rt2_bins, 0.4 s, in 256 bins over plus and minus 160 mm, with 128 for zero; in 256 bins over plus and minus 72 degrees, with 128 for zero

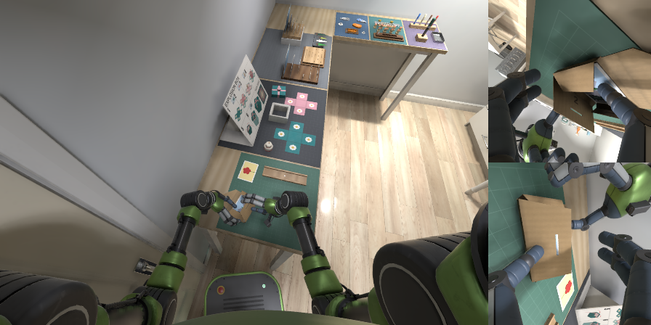R 437 -59 72, 36 80 -48, 21 44 87, 69, tips 0 -42 145, 12 44 147, -12 44 147. L 415 8 35, -26 -64 -72, 93 3 -37, 73, tips 0 45 145, 12 -44 147, -12 -44 147. Base. Camera 99 -6 956, 53 -4 -85, -8 -100 0

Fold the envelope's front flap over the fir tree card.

0 132 134 125 128 128 128 107 128 126 128 128 128 128 128 128 128 128 128 128 128 128 128 91 128 128 128 128 128 128 128 128 128 128 128 128
